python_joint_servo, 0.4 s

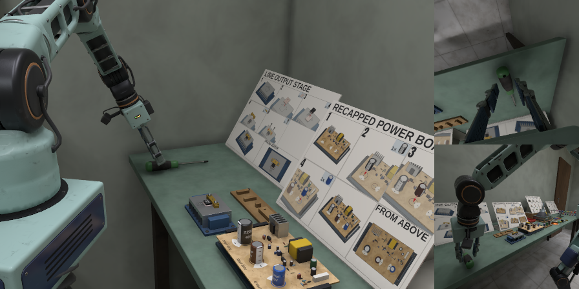R joints -13 68 -5 61 -24 44 86, 721 27 52, 22 -33 -92, 84 54 1, 44. Torso joints 385. Base. Camera -444 -375 522, 93 17 -34, 19 -98 1
arm.servo_j([-0.235, 1.189, -0.093, 1.067, -0.425, 0.772, 1.501])
arm.gripper.move(0.044)
torso.move(0.385)
base.move(0.000, 0.000, 0.000)

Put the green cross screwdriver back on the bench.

arm.servo_j([-0.235, 1.046, -0.058, 1.125, -0.439, 0.861, 1.486])
